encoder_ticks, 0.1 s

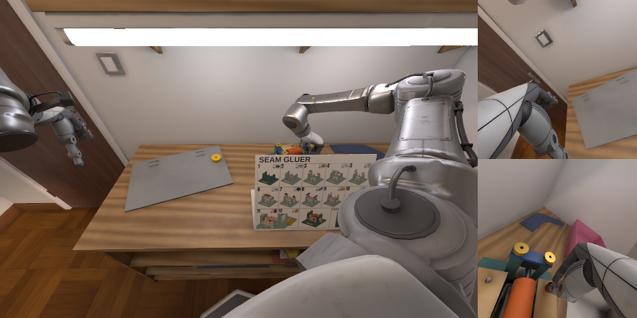R joints 61 89 -83 89 -106 93 -40, 458 -611 120, -1 0 -100, -56 -83 1, 0, tips 17 41 134, 18 60 135, 7 47 81, -11 43 71. L joints 74 57 -53 123 60 -95 77, 634 150 361, 0 0 -100, -100 0 0, 104, tips 9 10 133, 25 -112 135, 6 -113 135, -11 -113 131. Torso joints 751. Base. Head -30 44. Camera 126 -43 653, 62 -36 -70, -50 -86 0
2742,3056,1103,3056,840,3105,1598,0,17,41,134,18,60,135,7,47,81,-11,43,71,2894,2692,1444,3453,2734,969,2921,104,9,10,133,25,-112,135,6,-113,135,-11,-113,131,751,0,0,2048,1705,2552

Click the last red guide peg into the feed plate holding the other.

2734,3050,1101,3052,837,3096,1602,0,17,41,134,18,60,135,7,47,81,-11,43,71,2894,2692,1444,3453,2734,969,2921,104,9,10,133,25,-112,135,6,-113,135,-11,-113,131,751,0,0,2048,1705,2552
